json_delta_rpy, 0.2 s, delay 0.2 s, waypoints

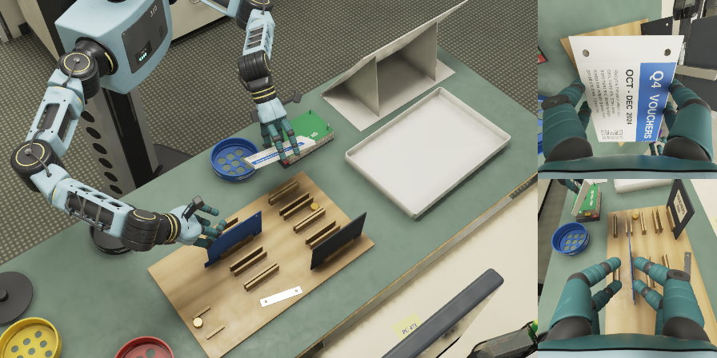R 524 -413 181, 34 66 -66, 85 -52 -9, 16, tips 19 -16 131, 19 16 131, -19 16 131, -19 -16 131. L 586 -149 182, 52 -41 -75, 53 -54 66, 100, tips 19 57 131, 19 -59 131, -19 -58 132, -19 58 132. Base. Camera 914 -971 1297, -24 53 -81, 91 41 0

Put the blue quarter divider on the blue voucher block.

{"right": {"position": {"x": -2.9, "y": -12.4, "z": -43.6}, "rotation": {"roll": -5.3, "pitch": -2.7, "yaw": 3.1}, "grip": 0.15, "thumb": {"thumb_x": 0.0, "thumb_y": -1.0, "thumb_z": 0.2}, "index": {"index_x": 0.0, "index_y": 0.3, "index_z": -0.2}, "middle": {"middle_x": 0.0, "middle_y": 0.3, "middle_z": 0.1}, "ring": {"ring_x": 0.0, "ring_y": 0.2, "ring_z": -0.4}}, "left": {"position": {"x": -24.6, "y": 161.4, "z": -63.7}, "rotation": {"roll": 25.4, "pitch": 29.7, "yaw": 20.0}, "grip": 0.75, "thumb": {"thumb_x": 0.0, "thumb_y": -20.9, "thumb_z": 2.0}, "index": {"index_x": 0.0, "index_y": 35.1, "index_z": 2.0}, "middle": {"middle_x": 0.0, "middle_y": 34.2, "middle_z": 2.0}, "ring": {"ring_x": 0.0, "ring_y": -33.9, "ring_z": 2.0}}, "base": {"forward": 0.1, "left": 0.1, "turn_left": 0.0}}
